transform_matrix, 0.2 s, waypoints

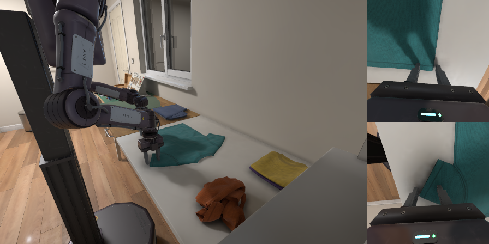R 249 -160 818, 0 0 -100, 100 -2 0, 48. L 332 146 819, 0 0 -100, -100 1 0, 40. Base. Camera -5 -808 1305, 52 76 -39, 83 -56 -1
right matrix: 0.019 1.000 -0.001 0.249 1.000 -0.019 0.002 -0.160 0.002 -0.001 -1.000 0.818; gripper: 0.048
left matrix: -0.011 -1.000 0.000 0.332 -1.000 0.011 0.003 0.146 -0.003 0.000 -1.000 0.819; gripper: 0.040
base: 0.000 0.000 0.000

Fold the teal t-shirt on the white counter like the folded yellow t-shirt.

right matrix: 0.018 1.000 -0.001 0.248 1.000 -0.018 0.002 -0.160 0.002 -0.001 -1.000 0.815
left matrix: -0.011 -1.000 0.001 0.332 -1.000 0.011 0.003 0.146 -0.003 0.000 -1.000 0.817
